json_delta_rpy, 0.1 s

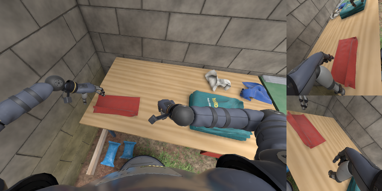R 372 -126 952, 0 0 -100, 99 14 0, 16, tips 15 25 124, 15 69 125, 7 43 74, -10 40 66, -22 39 59. L 522 263 926, 0 0 -100, -47 88 0, 96, tips 15 12 123, 21 -105 124, 4 -106 126, -13 -107 122, -27 -101 104. Base. Head -5 55. Camera 122 -6 1496, 57 -5 -82, -9 -100 0

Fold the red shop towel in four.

{"left": {"position": {"x": -1.8, "y": -4.0, "z": -4.6}, "rotation": {"roll": 0.0, "pitch": 0.0, "yaw": -4.0}}}
